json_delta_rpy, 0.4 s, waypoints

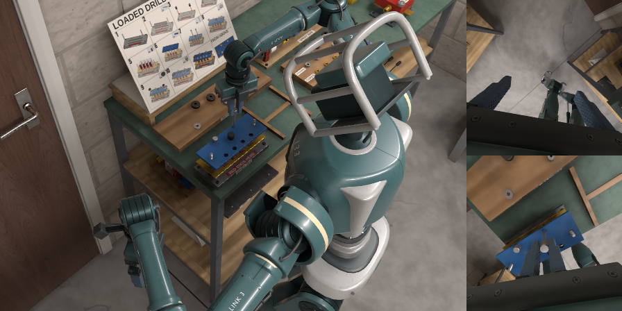R 407 -137 166, 0 1 -100, -49 -87 -1, 15. L 302 382 186, 0 0 -100, 39 -92 0, 110. Base. Camera -129 747 1286, 31 -52 -79, -83 -56 4

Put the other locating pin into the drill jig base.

{"right": {"position": {"x": -0.6, "y": 0.6, "z": -52.2}, "rotation": {"roll": 0.1, "pitch": 0.1, "yaw": -0.2}, "grip": 0.08}, "left": {"position": {"x": 0.2, "y": 0.2, "z": -0.2}}, "base": {"forward": -0.1, "left": 0.0, "turn_left": 0.0}}
